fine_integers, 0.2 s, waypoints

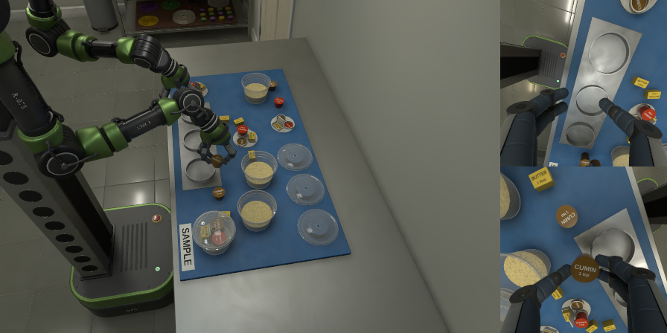R 465 -112 107, 0 0 -100, -91 41 0, 32, tips 0 -25 145, 12 25 146, -12 25 146. L 363 117 148, 0 0 -100, 98 18 0, 45, tips 0 31 145, 12 -30 146, -12 -31 147. Base. Camera 425 -848 985, 12 61 -78, 98 -17 2
46463,-11213,10726,-17108,26313,-31,3208,0,-2457,14467,1151,2468,14636,-1152,2454,14623,36347,11731,14791,20111,24128,-77,4461,0,3137,14549,1151,-3018,14649,-1152,-3051,14665,0,0,0

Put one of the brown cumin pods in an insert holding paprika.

51406,-4405,11368,-16473,26716,48,1767,0,-1723,14257,1151,1749,14454,-1152,1786,14452,36341,11740,14790,20109,24124,-88,4450,0,3156,14549,1151,-3012,14647,-1152,-3072,14664,16,-10,-3
